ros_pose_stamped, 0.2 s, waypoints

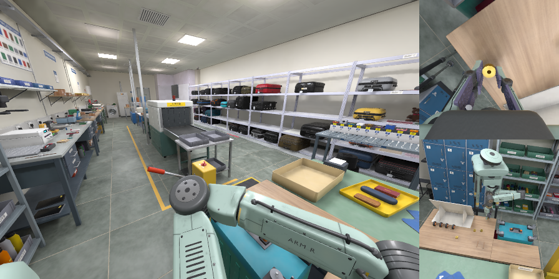R 504 -88 46, 0 -1 -100, 65 -76 1, 25. Base. Head 37 17. Camera 231 56 534, 76 58 -29, 61 -80 0
pose: {position: {x: 0.5037, y: -0.0881, z: 0.0462}, orientation: {x: 0.937, y: 0.348, z: 0.000, w: 0.003}}
gripper: {position: 0.0251}
base: {forward: 0.0000, left: 0.0000, turn_left: 0.000}
head: {pan: 0.650, tilt: 0.293}

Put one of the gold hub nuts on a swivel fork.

pose: {position: {x: 0.5165, y: -0.0570, z: 0.0802}, orientation: {x: 0.921, y: 0.389, z: -0.001, w: -0.001}}
gripper: {position: 0.0152}
base: {forward: 0.0002, left: -0.0001, turn_left: 0.000}
